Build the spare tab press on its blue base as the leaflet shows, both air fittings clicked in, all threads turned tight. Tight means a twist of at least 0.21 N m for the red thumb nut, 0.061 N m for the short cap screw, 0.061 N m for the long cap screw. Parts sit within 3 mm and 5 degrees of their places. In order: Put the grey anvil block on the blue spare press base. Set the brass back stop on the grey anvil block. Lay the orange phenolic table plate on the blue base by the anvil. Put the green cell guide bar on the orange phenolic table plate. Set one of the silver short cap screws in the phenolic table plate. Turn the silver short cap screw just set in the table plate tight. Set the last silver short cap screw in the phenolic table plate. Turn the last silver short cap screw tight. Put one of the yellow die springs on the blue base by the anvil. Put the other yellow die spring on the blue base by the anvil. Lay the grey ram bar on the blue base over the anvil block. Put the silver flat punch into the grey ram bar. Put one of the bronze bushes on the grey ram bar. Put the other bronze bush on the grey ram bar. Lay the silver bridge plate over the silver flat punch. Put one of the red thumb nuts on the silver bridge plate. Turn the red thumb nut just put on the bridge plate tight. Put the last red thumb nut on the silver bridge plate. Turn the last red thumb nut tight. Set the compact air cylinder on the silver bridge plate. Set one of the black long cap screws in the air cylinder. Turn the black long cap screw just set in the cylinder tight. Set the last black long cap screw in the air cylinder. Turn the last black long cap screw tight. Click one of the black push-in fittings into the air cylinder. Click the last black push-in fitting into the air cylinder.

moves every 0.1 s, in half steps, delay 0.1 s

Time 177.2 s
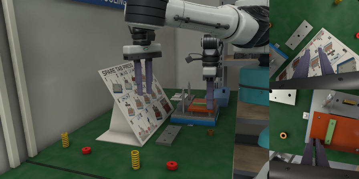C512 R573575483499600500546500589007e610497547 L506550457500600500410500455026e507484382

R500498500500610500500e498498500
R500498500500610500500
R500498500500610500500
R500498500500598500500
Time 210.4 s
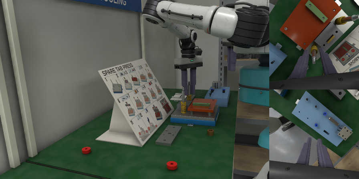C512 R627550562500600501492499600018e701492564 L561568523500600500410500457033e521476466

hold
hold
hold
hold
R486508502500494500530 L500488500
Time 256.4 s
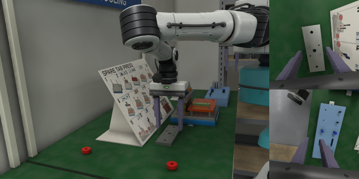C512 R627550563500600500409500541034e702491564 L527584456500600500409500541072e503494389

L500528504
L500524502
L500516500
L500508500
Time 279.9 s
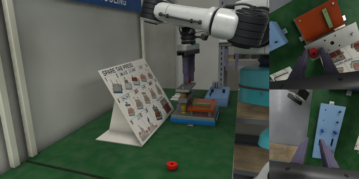C512 R627550563500600500409500541034e701492564 L561554523500600500441500419037e518477463

L500500500500392500500
L500500500500392500500
L500500500502392500500e508480499
L500500500502396500500
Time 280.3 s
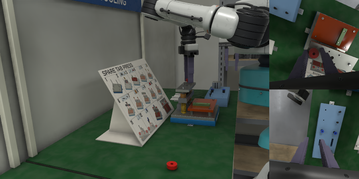C512 R627550563500600500409500541034e701492564 L561554523500600500519500402037e519474463

L500498500500430500500
L500500500500472500500
hold
hold
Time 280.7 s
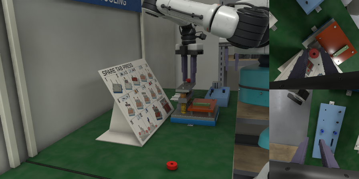C512 R627550563500600500409500541034e701492564 L561554523499600500558500418037e520471463

L500500500500500500463
hold
hold
hold
L500500500500504500500
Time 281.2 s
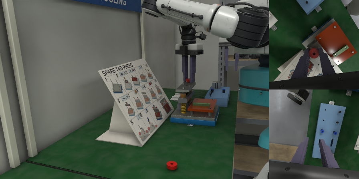C512 R627550563500600500409500541034e701492564 L561554523499600500558500418028e520471462

L500500500500538500500
L500500500500580500500e494514501
L500500500498602500500
L500500500498606500500e494516501
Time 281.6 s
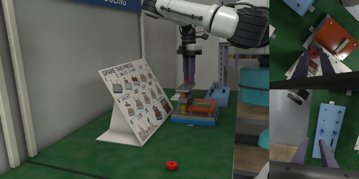C512 R627550563500600500409500541034e701492564 L561554523499600500531500405028e519473462

L500500500498608500500
L500500500498608500500
L500500500498608500500e496514500
L500500500500608500500
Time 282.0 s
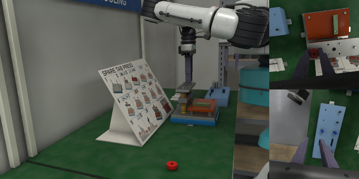C512 R627550563500600500409500541034e701492564 L561554523499600500452499412028e518477463

L500500498500608500500
L500498498498610500500e496512500
L498498500498610500500
L498498500500608500500
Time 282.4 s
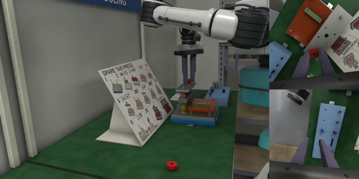C512 R627550563500600500409500541034e701492564 L561554523500600500403500475027e517480463

L498498500500608500500e498508500
L498498500500608502500
L498498500500608502500
L498498500500608500500e498508500
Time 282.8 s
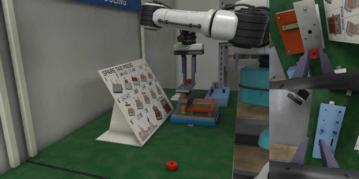C512 R627550563500600500409500541034e701492564 L561555523500600500416500554027e517483463

L498498500500608500500
L500498500500608502500
L500498500500608502500
L500498500500608500500e498506498
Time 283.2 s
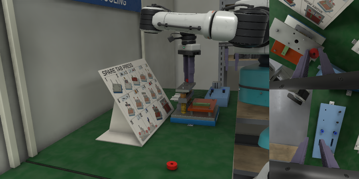C512 R627550563500600500409500541034e701492564 L561555523500600500482500598027e516486463

L500498500500608500500
L500498500500608502500
L500498500500608500500e498504498
L500498500500610500500
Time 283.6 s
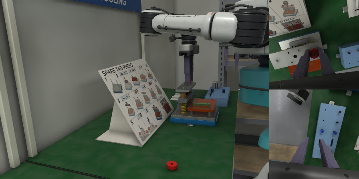C512 R627550563500600500409500541034e701492564 L561555523500600500559500580027e516488463

L500498500500610500500
L500498500500608500500e498506498
L500498500502608500500
L500498500500606500500
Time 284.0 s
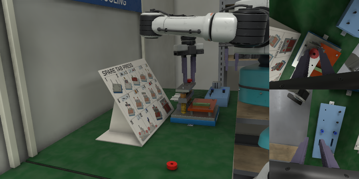C512 R627550563500600500409500541034e701492564 L561555523500600500599500511027e516489464

L500498500500572500500
L500498500502528500500
hold
L500498500500500500500
